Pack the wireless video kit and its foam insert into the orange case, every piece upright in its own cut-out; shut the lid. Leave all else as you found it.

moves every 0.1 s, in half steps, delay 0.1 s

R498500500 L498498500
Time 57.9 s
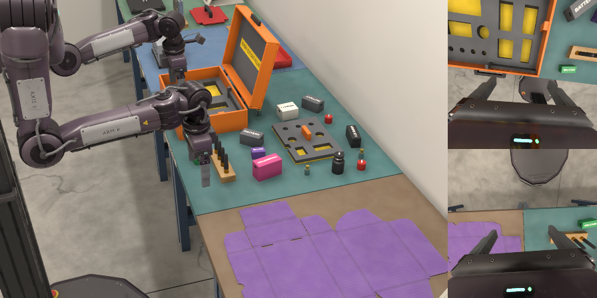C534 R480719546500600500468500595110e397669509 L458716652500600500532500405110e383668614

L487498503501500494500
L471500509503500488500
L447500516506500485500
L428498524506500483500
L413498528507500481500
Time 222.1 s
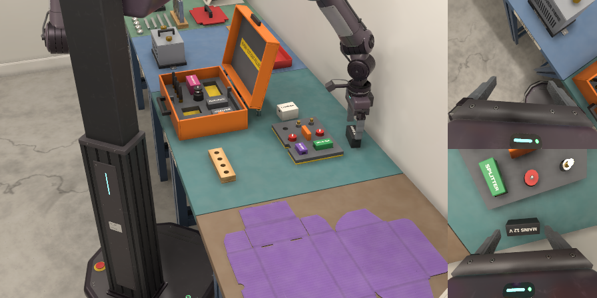C534 R597744631500600500494500600095e554615609 L383716740514594531591500459110e377665641

R496526499
R496518499
R498508500
R498500500500500500500
hold
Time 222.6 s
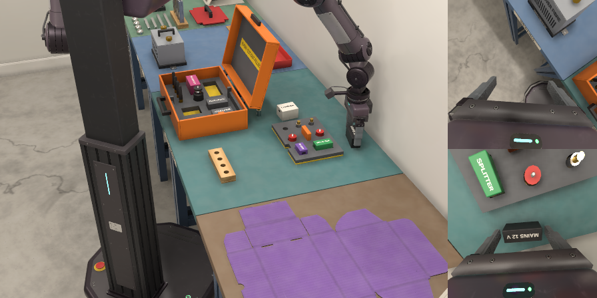C534 R597750631500600500494500600095e553620612 L383716740514594531591500459110e377665641

R498498500500500500460
R498498500500500500460
R496498499500500500460
hold
R498498500500500500460
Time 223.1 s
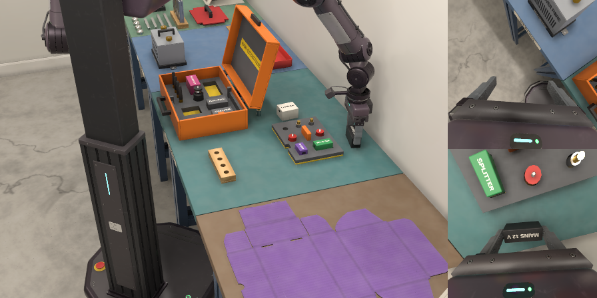C534 R597750631500600500494500600077e553621612 L383716740514594531591500459110e377665641

R498496500500500500490
R498496500500500500490
R498498500500500500490
hold
hold
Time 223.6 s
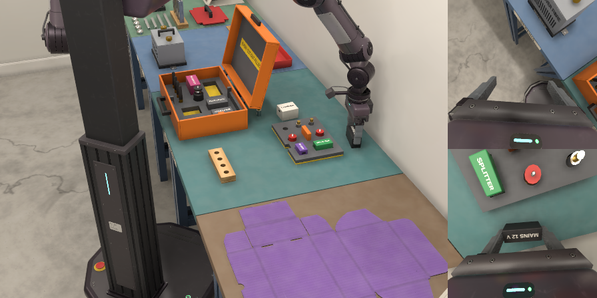C534 R597750631499600500494500600077e552621613 L383716740514594531591500459110e377665641

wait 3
R496478499500492500500
R494456499500484500500
R485438492500474498500
R466430488500466500500
R439438481500464500500
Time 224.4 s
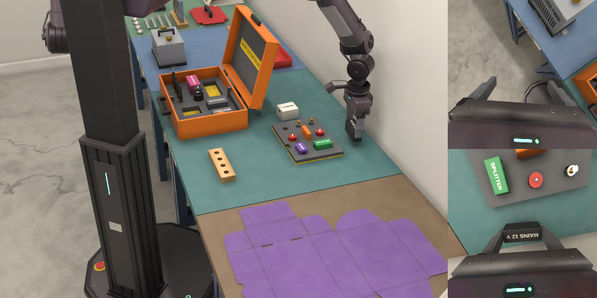C534 R595742631500600500482500598077e554613607 L383716740514594531591500459110e377665641

R415458475500464500500
R400478478500462500500
R395490485500462502500
R394494497500464502500
R393494507500464500500
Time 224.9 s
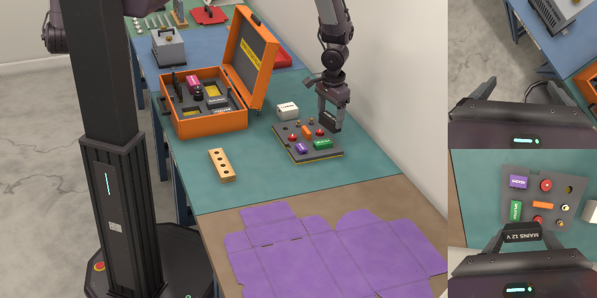C534 R570732626500600499446501584077e552598591 L383716740514594531591500459110e377665641

R393494515502464500500
R394492520500462502500
R397490527500462500500
R398492531500464500500
R398492531502464500500
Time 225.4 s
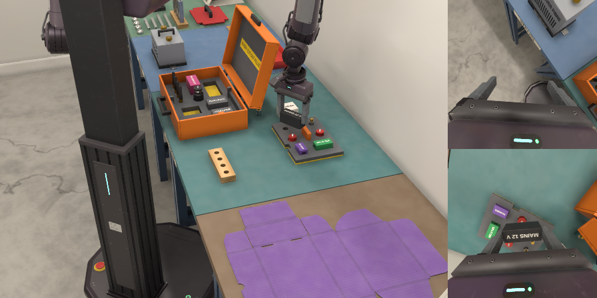C534 R545731630500600500422500563077e552597591 L383716740514594531591500459110e377665641

R400490531502464500500
R400490531500464502500
R397492533500462502500e510540544
R397492533500462500500
R401490534500464498500
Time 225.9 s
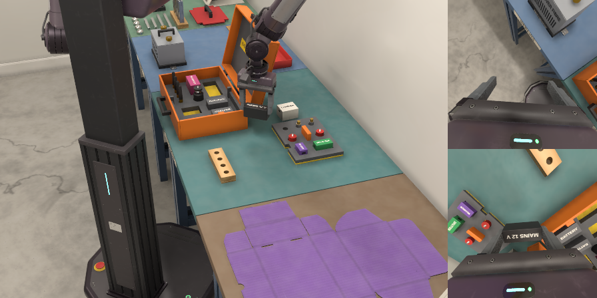C534 R517729639499600500405499532077e553606598 L383716740514594531591500459110e378665641

R398490531500464500500
R398490531500462500500
R400492531500464500500
R398492531500464500500e471572602
R400496531500464500500e457572609
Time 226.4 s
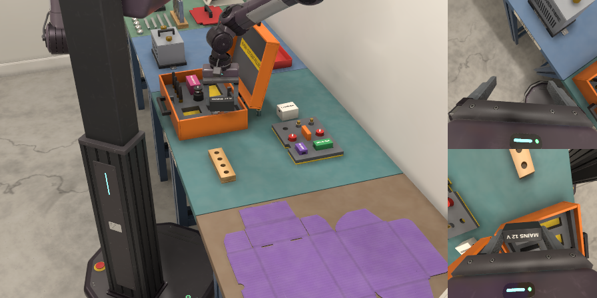C534 R490727649500600500400500497077e552622618 L383716740514594531591500459110e378665642

R409504529500466500500e447568598
R442530519500478500500e459548558
R478554505500490500500e477526517
R497552497e490512500
R501536496
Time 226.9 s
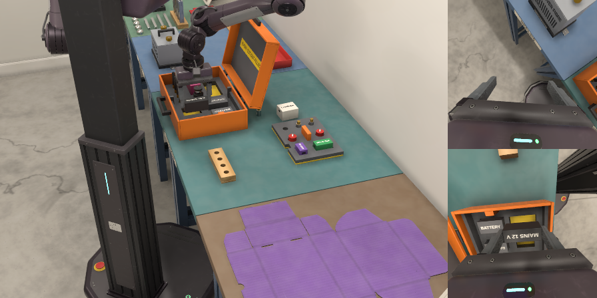C534 R472733655500600500404500473077e542637637 L382716741514594531591500459110e378665641

R501518496
hold
hold
hold
R500498498
